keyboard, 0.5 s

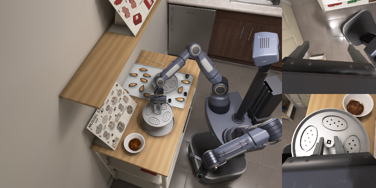R -10 1343 800, -9 77 -63, -99 0 13, 27. L 227 1322 381, -7 100 5, 57 0 82, 110. Base. Camera 1503, -8 81 58, 100 10 0

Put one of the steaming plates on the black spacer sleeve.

R> f60 x27
